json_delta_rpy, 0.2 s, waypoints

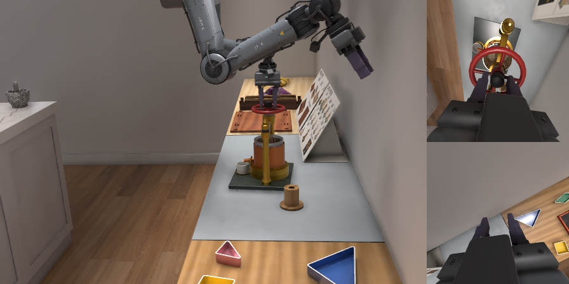R 530 -404 515, 52 -17 -84, -31 -95 0, 43. L 255 94 314, 0 0 -100, 100 -5 0, 41. Base. Camera 300 -1762 758, -14 94 -30, 99 13 -5

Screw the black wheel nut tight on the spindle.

{"right": {"position": {"x": 0.0, "y": -0.3, "z": 0.1}}, "left": {"position": {"x": 0.0, "y": 0.0, "z": 0.1}, "rotation": {"roll": 0.0, "pitch": 0.0, "yaw": -0.1}, "grip": 0.02}, "base": {"forward": -0.1, "left": -0.1, "turn_left": 0.0}}
